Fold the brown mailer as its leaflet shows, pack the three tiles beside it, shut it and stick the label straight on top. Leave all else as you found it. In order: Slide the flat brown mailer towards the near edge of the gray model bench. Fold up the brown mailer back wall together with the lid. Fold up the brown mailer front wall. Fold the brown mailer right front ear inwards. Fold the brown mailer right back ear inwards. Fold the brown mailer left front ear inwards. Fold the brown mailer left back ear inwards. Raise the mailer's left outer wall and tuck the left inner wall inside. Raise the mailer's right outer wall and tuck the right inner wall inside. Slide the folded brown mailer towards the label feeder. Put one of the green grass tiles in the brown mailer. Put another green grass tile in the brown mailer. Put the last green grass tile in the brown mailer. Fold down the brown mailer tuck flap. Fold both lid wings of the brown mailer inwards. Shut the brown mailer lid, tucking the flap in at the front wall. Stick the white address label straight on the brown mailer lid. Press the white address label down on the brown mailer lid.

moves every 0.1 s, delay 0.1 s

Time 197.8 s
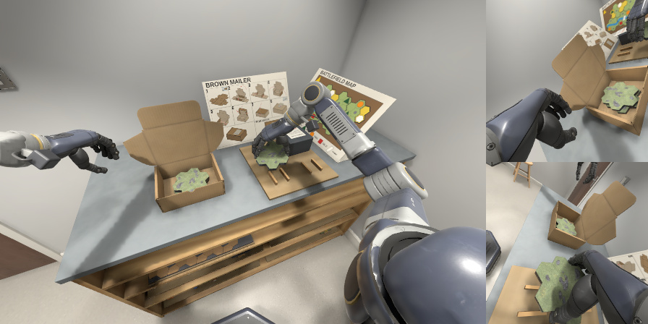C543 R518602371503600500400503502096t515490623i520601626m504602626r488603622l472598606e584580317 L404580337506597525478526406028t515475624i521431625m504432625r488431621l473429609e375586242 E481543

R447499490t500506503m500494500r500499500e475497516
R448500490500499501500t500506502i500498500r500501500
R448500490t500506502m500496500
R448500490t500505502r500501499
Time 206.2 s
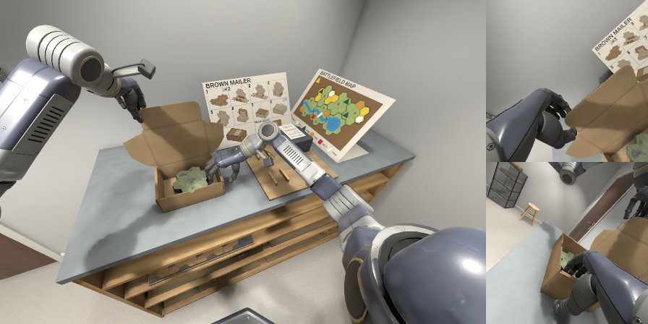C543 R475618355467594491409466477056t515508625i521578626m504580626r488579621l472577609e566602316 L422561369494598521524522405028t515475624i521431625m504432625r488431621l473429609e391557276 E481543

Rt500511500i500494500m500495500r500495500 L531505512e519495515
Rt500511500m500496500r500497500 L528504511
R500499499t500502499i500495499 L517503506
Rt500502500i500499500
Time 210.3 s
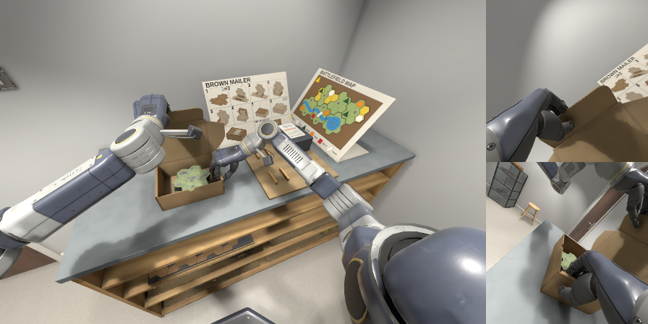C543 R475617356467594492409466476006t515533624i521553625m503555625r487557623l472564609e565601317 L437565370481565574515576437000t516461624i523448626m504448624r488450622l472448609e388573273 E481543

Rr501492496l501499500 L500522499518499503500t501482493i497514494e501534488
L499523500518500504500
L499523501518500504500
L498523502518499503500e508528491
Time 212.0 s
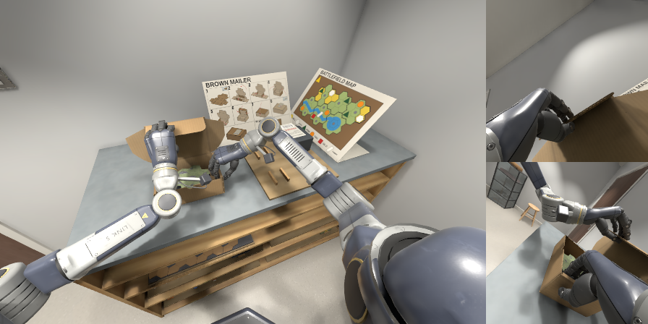C543 R476612354467594491409466477011t514530625i521555626m503558625r487560622l473566609e566600317 L438576368476521595505598480005t515464624i521443627m504443625r487444623l473449609e391596264 E481543

R507480500495505499500i500512500m500510500r501508499l500508500e505491503 L499484481489500497500t500510500i500486498m500491499r500486498l499483501
R509484503491509498500t500497500m500508500r501507499l500503500e505493502 L496485478489500497500m500489501r501489499
R510488505488512498500m501504500l500498500e506494500 L493485476489502494500i500494500m500494501l501491500
R512489507487513498500r500501500l500497500 L490487474489506491500i500500501l500495500
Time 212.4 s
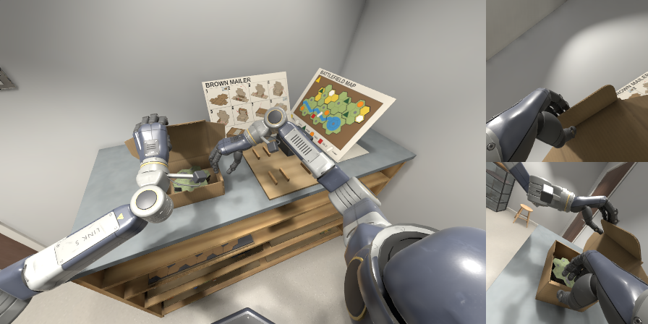C543 R479605355468594486406466490028t515525625i521567626m503568626r487569622l473573609e569596318 L438570359479537590510593464027t515473624i521430625m504432625r487432622l472432610e387592261 E481543

R513489508488513498500 L487488473489509489500t500501500
R513490507488513497500 L486489473489510488500l500499500e477483469
R513490507488513497500 L485490474489509488500i500501500e477479467
R513490507488513497500 L485492476489509488500e480478464
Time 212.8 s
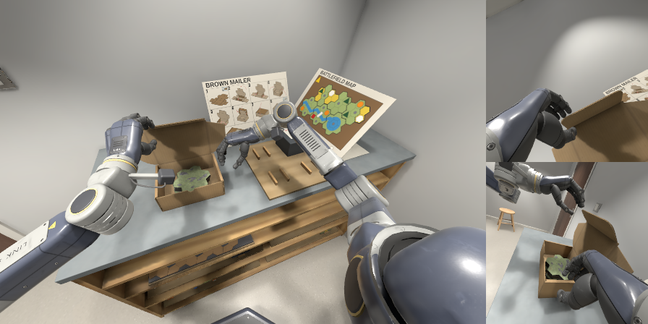C543 R485600359467591474406470515028t515525625i521568626m504568626r487569622l472571609e572594318 L433565347498554584519583447028t515474624i521431626m504431626r488431622l473429610e378587250 E481543

R513490508487513498500 L483495481490508486500
R512491508488513499500 L480500488491505484500
R508491509489513501500 L477505493492503483500
R506492510490513505500 L475507496493502483500
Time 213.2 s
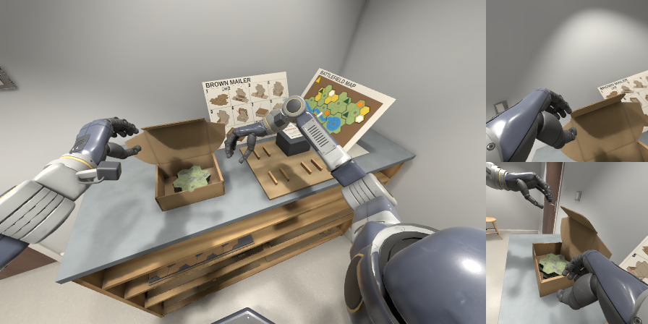C543 R490596362463586464411478539028t515525625i521568626m504568626r487569622l472571609e575592318 L425565340519564575530569434028t515474624i521432626m504431626r488431622l473429610e371580235 E481543

R504493510491513507500 L475507497493502483500e497494475
R503494510492514507500e506507493 L475507498493502482500e497490475
R503494510492514507500e506507492 L475508498493502482500
R503494510491514508500e504508492 L475508497493502483500
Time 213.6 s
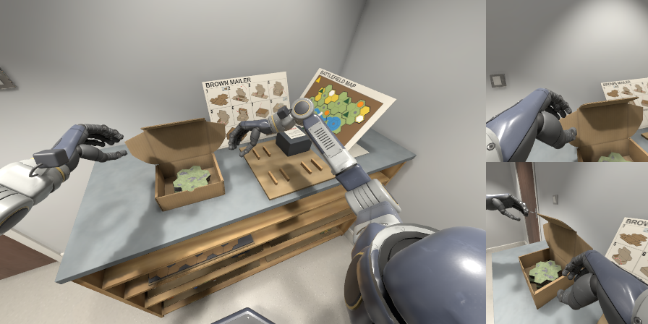C543 R491592367447576462423476560028t515525625i521568626m504568626r487569622l472571609e578594315 L415568339538563567544551427028t515474624i521432626m504431626r488431622l473429610e370578222 E481543

R502493510491514508500 L475508497493502483500
R502493510492514508500 L475508498493502483500
R502494510492514508500 L478510501494500482500
R503494510491514508500 L481511504496498482500
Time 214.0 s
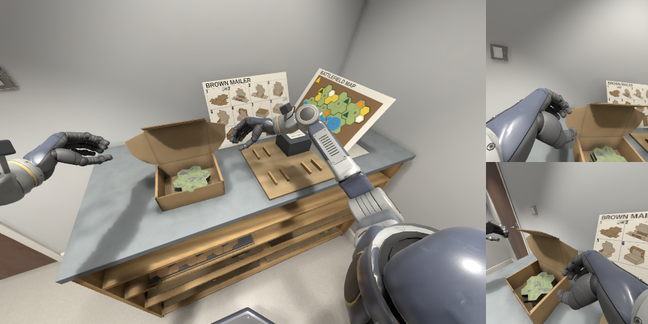C543 R491589372431564466441477578028t515525625i521568626m504568626r487569622l472571609e579598312 L404572338556557560553531421028t515474624i521432626m504431626r488431622l473429610e369573214 E481543

R503493509491514507500 L484514507498497482500
R502494509492514507500 L486515509499496482500
R502494509492514508500 L486515510499496482500
R502494509491514508500e504504494 L487515510499496482500
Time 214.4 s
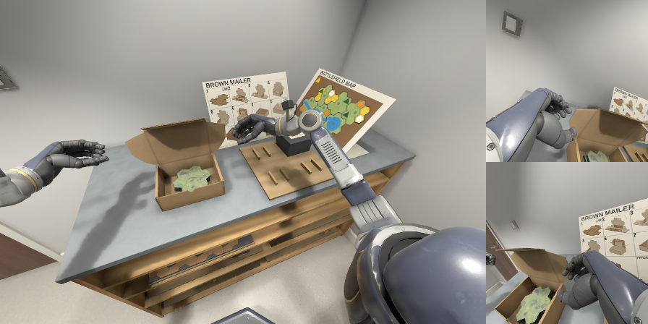C543 R491586377418551475462483591028t515525625i521568626m504568626r487569622l472571609e580601308 L397578342567541562563512423028t515474624i521432626m504431626r488431622l473429610e371581215 E481543

R502493509491514507500 L490512508499496486500
R503493509492514507500
R502494508492514508500
R502494508491514508500 L501499498500500500500
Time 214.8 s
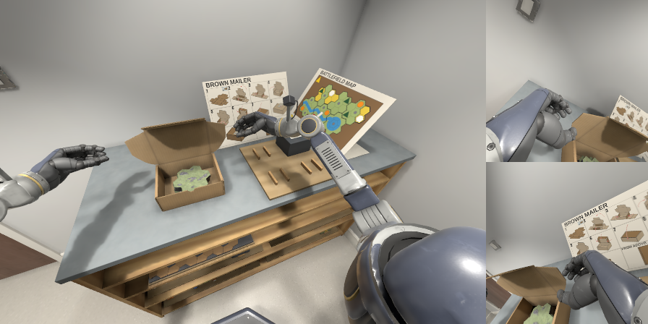C543 R492583382408538488484493598028t515525625i521568626m504568626r487569622l472571609e582603305 L394581345570531564567500426028t515474624i521432626m504431626r488431622l473429610e373588217 E481543

R501495507493510506500
R501497503497505503500
hold
hold
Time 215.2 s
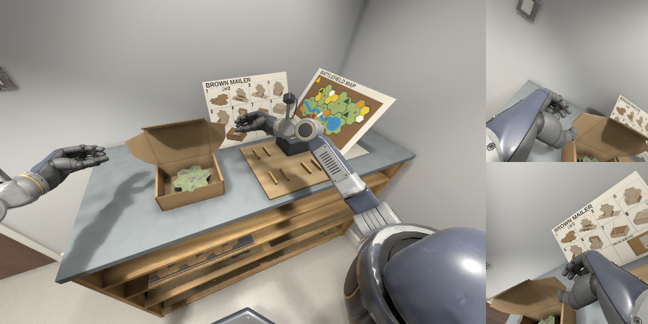C543 R492581385405531496496500600028t515525625i521568626m504568626r487569622l472571609e582604304 L393581345570531564567500426028t515474624i521432626m504431626r488431622l473429610e373588217 E481543

hold
R500499499
R498500500 L501500502
R488503505500502503500 L503502516502502498500e501504519
R477506509500504505500 L505504530503504496500e504510533
R471507506500503504500e487502509 L509505530502503497500e504507531
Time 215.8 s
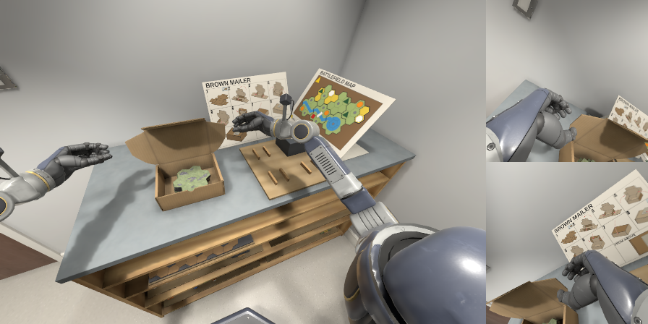C543 R488582387404528498498500600028t515525625i521568626m504568626r487569622l472571609e581604305 L394582350572528563566500424028t515474624i521432626m504431626r488431622l473429610e373588221 E481543

R472506499 L515505521501501499500e501500522
R474503494 L518502513e499495515
R476502494 L520501510e499493513
R485501496 L521503510e499492514
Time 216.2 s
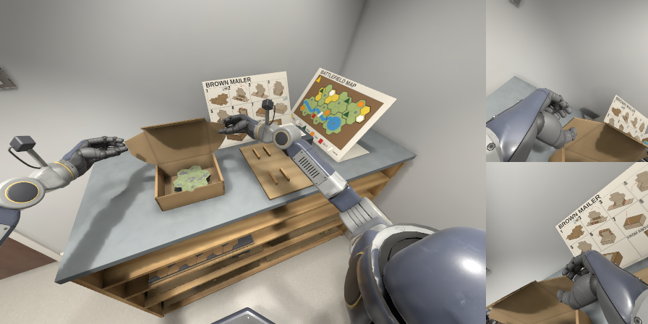C543 R476584387403526500500500600028t515525625i521568626m504568626r487569622l472571609e576605308 L401583359574526562564500423028t515474624i521432626m504431626r488431622l473429610e374589230 E481543

L520504510e500494514
L513501506e500496509
Le500498504
hold
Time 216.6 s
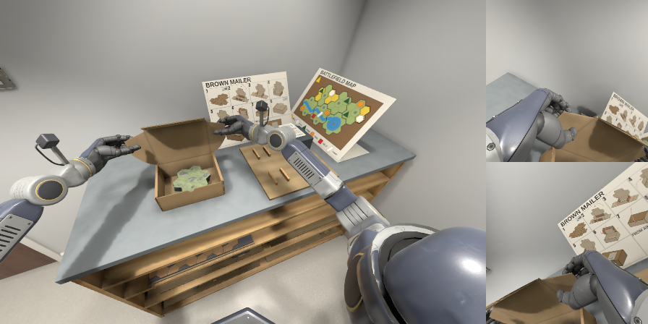C543 R473585386403526500500500600028t515525625i521568626m504568626r487569622l472571609e574605309 L407585363574526562564500423028t515474624i521432626m504431626r488431622l473429610e373586235 E481543

hold
Rt500506500i500495500m500495500r500495500l500496500 Lt500497501i500505500m500505500r500505500l500504500
Rt500507500i500494500l500495500 Lt500496501i500506500m500506500l500505500
Ri500494500m500495500r500495500l500495500 Lt500496500i500506500m500506500r500506500l500505500
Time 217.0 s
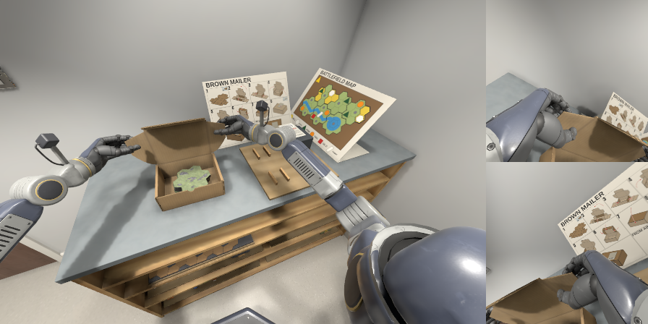C543 R473584386403526500500500600023t515528625i521566626m504566626r487567622l472569609e574605310 L407585363574526562564500423024t515473625i521434626m504433626r488433622l473431610e373586235 E481543

Rt500506500i500494500m500494500r500494500l500495500 Lt500494500i500506500m500506500r500506500l500505500
Rt500506500i500494500m500495500r500495500l500494500 Lt500494500i500506500m500506500r500505500l500506500
Rt500506500i500494500m500494500r500494500l500494500 Lt500495500i500506500m500506500r500506500l500506500
Rt500506500i500493500m500494500r500494500l500494500 Lt500494500i500507500m500506500r500506500l500506500
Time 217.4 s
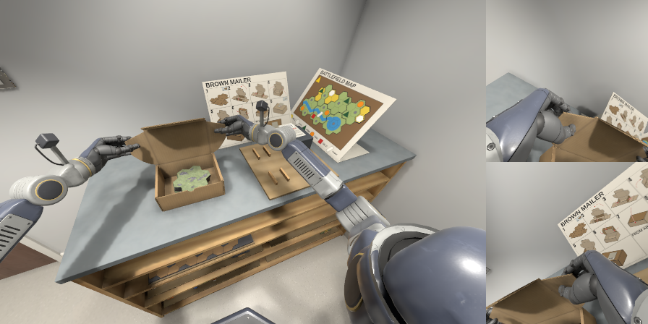C543 R473584386403526500500500600008t515535625i521558626m504559626r487560622l472562610e574605309 L407585363574526562564500423010t515467625i521441626m504441626r488440622l473437610e373586235 E481543

Rt500501499i500493499m500494499r500494500l500499500 Lt500494499i500507499m500506499r500506500l500501500
Rt500501499m500494499r500494500 Lt500494499i500506499m500506499r500506500
Rt501507498m500499499r500498499l501498499 Lt500497499i500503499m500501499r500503499l500502499
Rt501514496i499497498m500500499r500498499 Lt501491497i499504499m500501499r500503499l500502499
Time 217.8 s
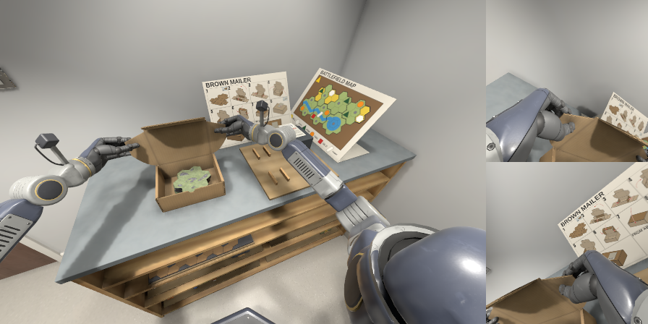C543 R473584386403526500500500600001t515536625i521552625m504553625r487554622l472560610e574605309 L407585363574526562564500423001t515464625i521448625m504447626r488445623l473440610e373586235 E481543

Rt502520494i499495498m500499499r501497499l500499500 Lt502486495i499506498m500502499r500503498
R501500499500501500500i499493497m500497498r501497499 L501500499t502485494i499507497m500503498
R501501496500505500500t502516494l500499500 L502502497500496500500t501485495i499508497m500504498e500501499
R501502493500509500500t501515495i499491497m500496498r501496498 L505502494500492500500e503509497
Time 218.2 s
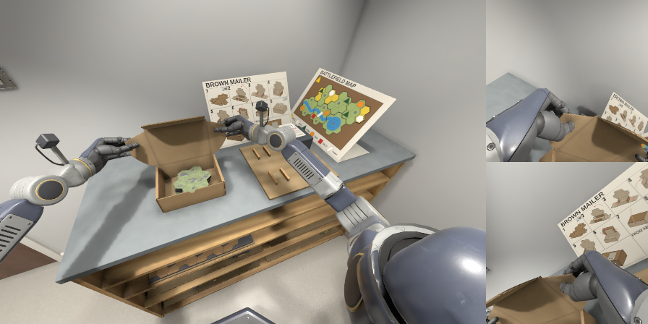C543 R473585386403526502502500600000t515540625i521553626m504554625r487555622l472559609e574605309 L407585363574526563565500424000t515462624i521448625m504447625r487446622l473442609e373586235 E481543

R501502491499511500500l501498499 L506503492499490500500e511526498
R500503490499513500500 L507503492499487500500e522543502
R499503488499515500500 L509503492500484500500e530551506
R498503487499517499500 L511503492500483499500
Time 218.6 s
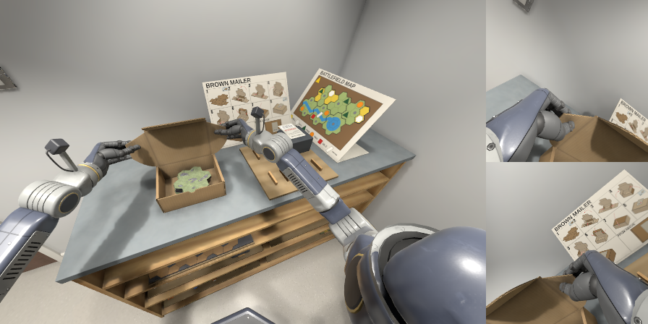C543 R474585384405525519519499598000t515540625i521553626m504554625r488555622l473559609e570612305 L409585360562526574577501436000t515461624i521448626m504447625r487445622l473441609e378597234 E481543

R496503486499518499500l499500500 L512503492499482499500
R494503486499518500500e472515490 L514504493499482499500
R493504485499518500500e473511494 L516504493499482499500
R491504485499517500500e473508498 L517504494499482499500
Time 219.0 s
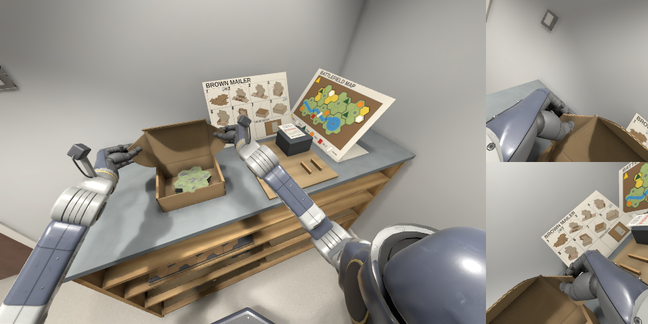C543 R473585379414526544545499589000t515540625i521553626m504554625r488555622l472559609e558621300 L412585357539526588591501459000t515461624i521448626m504447625r487445622l473441609e392614239 E481543

R489504485499517500500e473504502 L518504496500482499500
R488504485499517500500e473500504 L520505497500483500500t500488495i500509496
R488505483499517500500e473498505 L521506496499483500500
R490508481500515500500t499514495r500499499l501500500e477499503 L520508492499485499500
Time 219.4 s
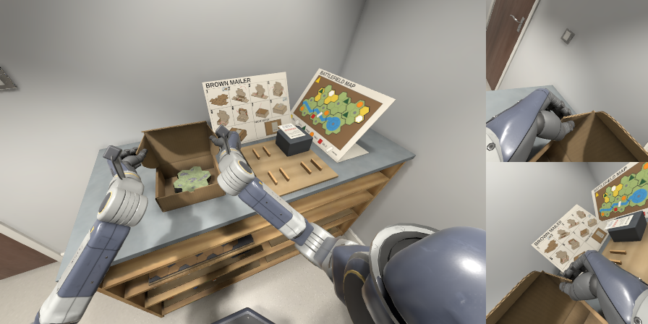C543 R471586374428526565567500574000t516541625i521554626m504554625r488553621l472559609e547623300 L417586355514525596599501485000t516461624i521448626m504447625r487447621l473442609e402619248 E481543

R493511480500511500500 L518511489500489499500
R496514479499506500500 L515514487500494500500
R499517480 L511517486
R501520482 L509519486
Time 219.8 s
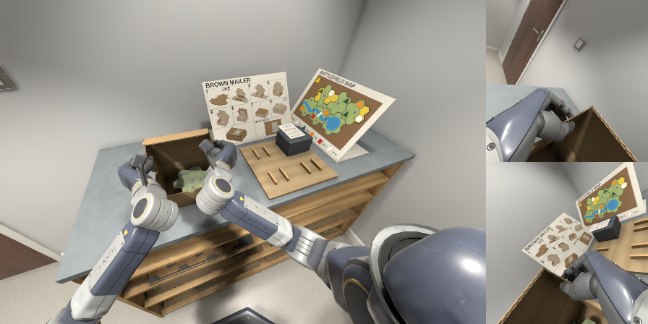C543 R470589366439525575578500563000t515541624i521556627m504555625r488554621l473559609e540624299 L423590349500525597600500500000t516461624i522447626m504447625r487448621l473442609e408621252 E481543

R501521484 L508520487e506511481
R501522486 L507521489e506510480
R501523487t500512495m501494497r499500500 L506522490e509510479
R500517491 L505516493
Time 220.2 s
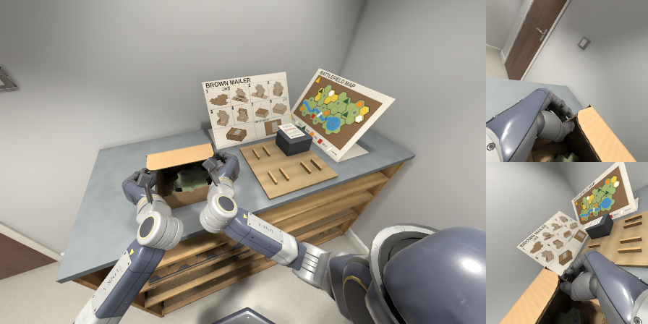C543 R472597360439525575578500563000t515541624i521556627m504555625r488554621l473559609e543629290 L425598343500525597600500500000t515461624i522447626m504447625r487448621l473442609e412626244 E481543

R499509496 L504508497
Rm500495498r501499500
hold
hold
Rt500508497i500493497m500497498
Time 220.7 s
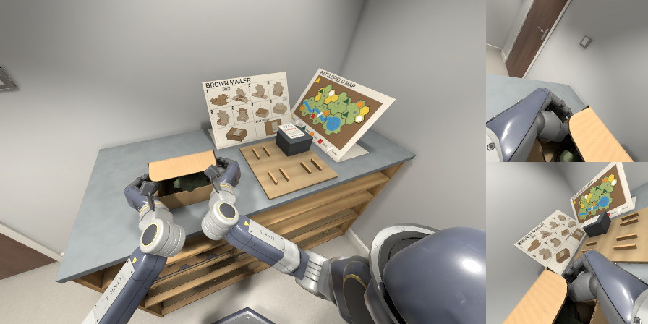C543 R473600359439525575578500563000t514541624i521555627m504555625r488554621l473559609e544631285 L425600342500525597600500500000t515461624i522447626m504447625r487448621l473442609e414629239 E481543

Rt500502500i500498500m500499500r499500500
Rt500499500i500501500m500501500r499501500l500501500
Rt500498500i499502500m500503500r499503500l500503500
Rt500497499i500506500m500504499r500504500l500504500
Rt500495500i500506500m500505500r500506500l500506500
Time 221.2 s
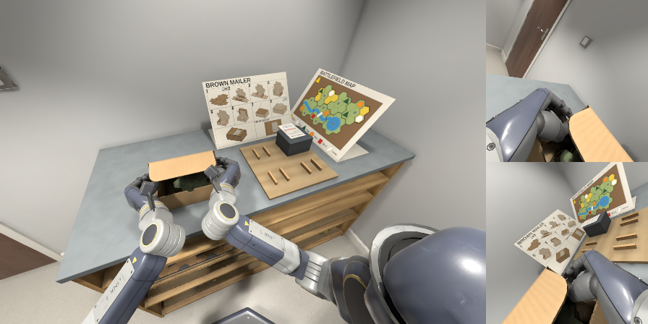C543 R473600358439525575578500563003t515539624i521558627m504557626r487555621l473560609e544631285 L425600342500525597600500500000t515461624i522447626m504447625r487448621l473442609e414629239 E481543

Rt500486500i500513499m500512500r501511500l500510501
R500500499t500479501i500514498m500521500r500520500l499516501
Rt500476500i500517499m500523500r501518501l498524500
Ri500515499m500515500l500517499 Lt500487496i498511496m501503499
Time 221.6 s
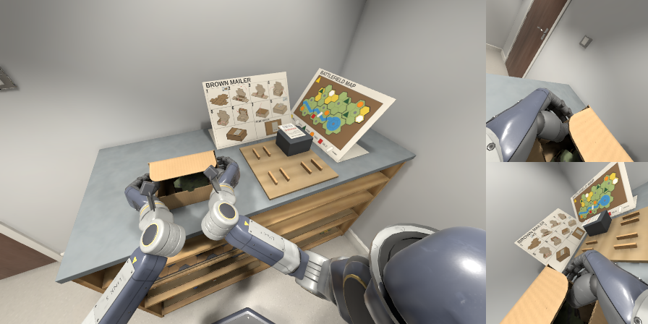C543 R472601358438526574577500564027t515527625i521570626m504569625r488567621l473571610e544631285 L426600342500525597600500500000t515462624i522447626m504447625r487448621l473442609e414628239 E481543

Rr500511500l500508499
hold
Rt501498500
hold
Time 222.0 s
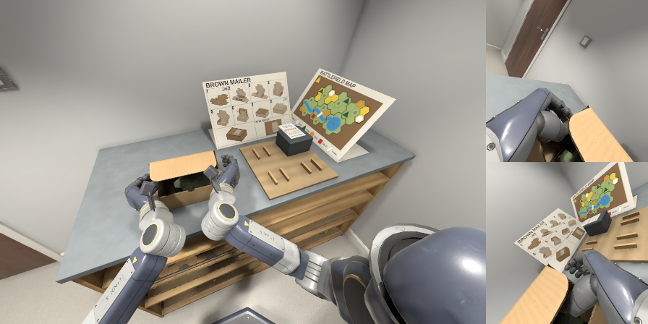C543 R472601358438526574577500564059t514510624i521584625m504584625r488583622l472587609e544631285 L426600342500525597600500500000t515462624i521447626m504447625r487448621l473442609e414628239 E481543

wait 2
R501499499
R501499498
R502499495
R505499490
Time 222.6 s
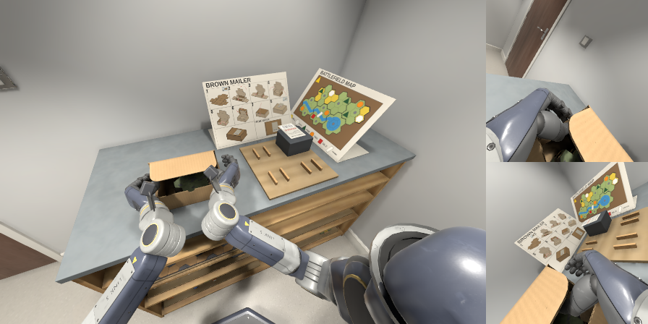C543 R472601358438526574577500564060t515509624i521585625m504584625r487585622l472587609e544631284 L426600342500525597600500500000t515462624i521447626m504447625r487448621l473442609e414628239 E481543

R507498484
R509496480
R512496480500499499500e505505480
R514494485499495497500
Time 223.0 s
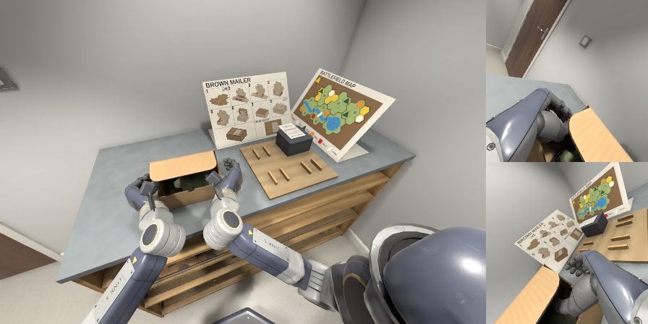C543 R475600352438526574577500564060t515509624i521585625m504584625r487585622l472587609e545633278 L426600342500525597600500500000t515462624i521447626m504447625r487448621l473442609e414628239 E481543

R516491493499491495500
R518489501499487492500
R519487506498485490500
R520486509498484490500
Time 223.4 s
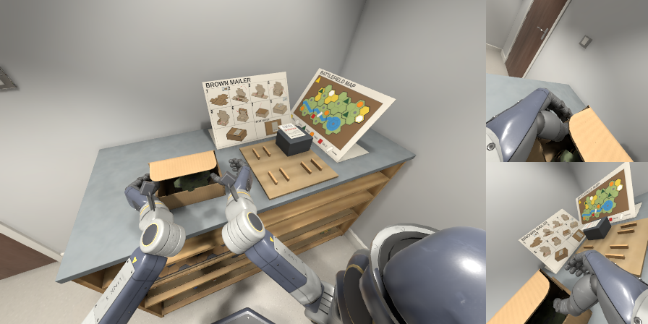C543 R481597348432533565568495573060t515509624i521585625m504584625r487585622l472587609e548635267 L426600342500525597600500500000t515462624i521447626m504447625r487448621l473442609e414628239 E481543

R520486509499483490500
R519487508499483490500
R517487508498484490500
R516487507498484490500e533483539
